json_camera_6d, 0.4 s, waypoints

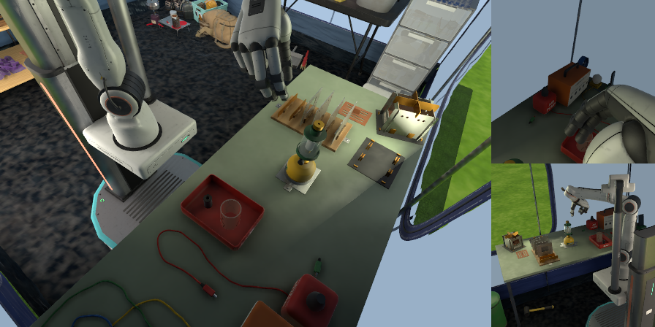R 86 -187 592, 33 69 65, -35 73 -59, 60, tips 21 25 176, 33 107 178, 9 107 177, -14 57 94, -30 56 85. Base. Camera 684, 7 -60 -80
{"arm": {"position": [0.086, -0.187, 0.592], "rotation": [0.877, 0.035, -0.478, -0.351, 0.727, -0.590], "gripper": 0.060, "thumb": [0.021, 0.025, 0.176], "index": [0.033, 0.107, 0.178], "middle": [0.009, 0.107, 0.177], "ring": [-0.014, 0.057, 0.094], "little": [-0.030, 0.056, 0.085]}, "base": [0.000, 0.000, 0.000]}

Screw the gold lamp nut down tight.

{"done": true}
